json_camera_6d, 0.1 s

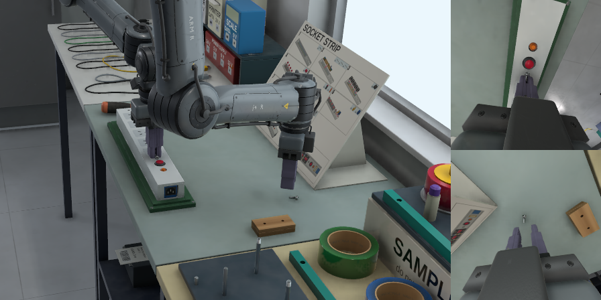R 137 64 1552, -5 90 44, -19 42 -89, 24. L -159 2 1601, -5 89 45, -93 12 -35, 3. Base. Camera 786, 5 -90 -44
{"right": {"position": [0.137, 0.064, 1.552], "rotation": [0.981, 0.126, -0.146, -0.187, 0.424, -0.886], "gripper": 0.024}, "left": {"position": [-0.159, 0.002, 1.601], "rotation": [0.363, 0.432, -0.826, -0.930, 0.119, -0.346], "gripper": 0.003}, "base": [0.000, 0.000, 0.000]}

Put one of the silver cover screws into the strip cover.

{"right": {"position": [0.137, 0.064, 1.552], "rotation": [0.981, 0.126, -0.146, -0.187, 0.424, -0.886], "gripper": 0.024}, "left": {"position": [-0.159, 0.002, 1.602], "rotation": [0.362, 0.432, -0.826, -0.931, 0.119, -0.346], "gripper": 0.000}, "base": [0.000, 0.000, 0.000]}
